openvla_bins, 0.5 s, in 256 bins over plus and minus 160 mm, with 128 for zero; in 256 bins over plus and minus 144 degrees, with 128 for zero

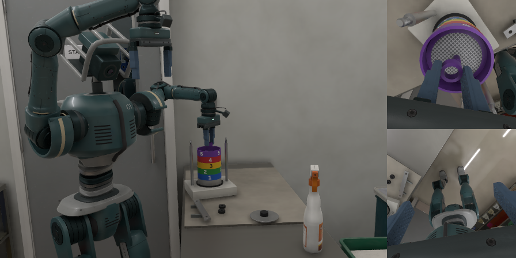R -113 -153 1013, 3 98 18, -65 16 -75, 110. L 71 60 1641, 3 98 19, -64 17 -75, 27. Base. Camera 601, -3 -98 -18

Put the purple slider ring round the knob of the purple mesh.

128 128 128 128 128 128 255 126 135 124 128 128 128 56 128 128 128
